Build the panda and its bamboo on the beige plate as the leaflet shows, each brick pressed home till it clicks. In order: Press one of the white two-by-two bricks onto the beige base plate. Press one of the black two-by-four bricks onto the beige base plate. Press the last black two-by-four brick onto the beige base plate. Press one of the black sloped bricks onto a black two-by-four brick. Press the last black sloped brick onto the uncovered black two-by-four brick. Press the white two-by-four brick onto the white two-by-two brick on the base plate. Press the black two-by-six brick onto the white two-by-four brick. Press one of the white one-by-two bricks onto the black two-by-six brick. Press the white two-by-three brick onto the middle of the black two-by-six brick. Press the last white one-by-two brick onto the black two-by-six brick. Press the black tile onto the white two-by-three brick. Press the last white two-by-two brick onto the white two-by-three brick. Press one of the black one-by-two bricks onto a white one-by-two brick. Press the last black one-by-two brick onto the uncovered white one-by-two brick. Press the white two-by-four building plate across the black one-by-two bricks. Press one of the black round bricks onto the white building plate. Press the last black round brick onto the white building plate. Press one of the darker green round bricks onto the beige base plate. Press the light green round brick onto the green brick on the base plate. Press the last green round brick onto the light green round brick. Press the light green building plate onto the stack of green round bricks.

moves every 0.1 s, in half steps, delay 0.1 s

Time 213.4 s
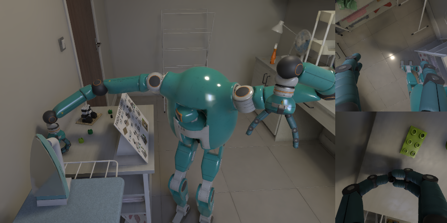C530 R343716514500600500585500552006t500487629i512509630m488510630e401635554 L586622413490597480411500545126t500575645i512426647m488426647e653597456

R506446586500518500500e509422570
R507446603500524500500
R508450606501528498500
R508452606501530498500
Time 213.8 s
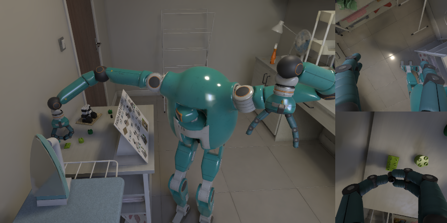C530 R345705532499600500592501539006t500487629i512509631m488510631e403622566 L587622413490597480411500545126t500575645i512426647m488426647e653596456

R506452605501532498500
R505456609501534498500
R507462609500534500500
R508470612500534500500
